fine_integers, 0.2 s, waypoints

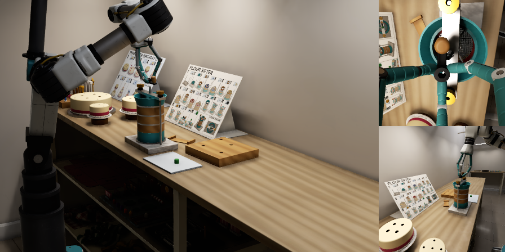R 456 175 278, 20 10 -97, -95 25 -17, 16, tips 0 -14 198, 12 7 198, -12 8 198. Base. Camera 4 -1943 674, 27 93 -26, 96 -28 0
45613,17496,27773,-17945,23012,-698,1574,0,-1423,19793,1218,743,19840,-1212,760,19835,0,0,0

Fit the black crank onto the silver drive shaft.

45556,16797,27483,-17956,23095,-697,80,0,328,19168,-1109,-728,18740,1087,-563,18861,2,-4,1
